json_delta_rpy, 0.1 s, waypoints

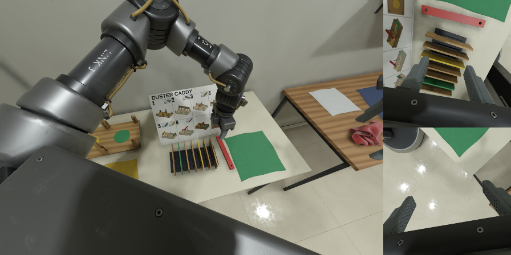R 461 -345 440, 0 0 -100, 100 -1 0, 110. L 481 30 241, 0 0 -100, -82 -57 0, 58. Head 20 55. Camera 118 24 753, 54 20 -82, 34 -94 0

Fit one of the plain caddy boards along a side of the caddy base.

{"right": {"position": {"x": -0.4, "y": -1.0, "z": -0.5}}, "left": {"position": {"x": -3.0, "y": 2.5, "z": -13.2}, "rotation": {"roll": 0.0, "pitch": 0.0, "yaw": 9.0}, "grip": 0.49}, "head": {"pan": -0.4, "tilt": 0.0}}
